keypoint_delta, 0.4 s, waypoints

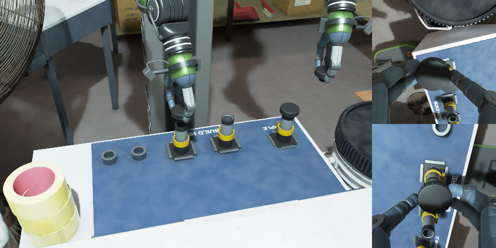R -9 524 708, 0 100 0, -40 0 92, 40, tips 0 -28 145, 12 28 147, -12 29 146. L 350 465 795, 0 100 0, -11 0 -99, 40, tips 0 29 145, 12 -28 147, -12 -28 146. Base. Camera 663, 0 63 78, 100 0 0

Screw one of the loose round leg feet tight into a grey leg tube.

R517500476494501513506500486t500510498i500491498m500491498 L517500476502500515499500486t500489497i500508498m500508498 B478490499
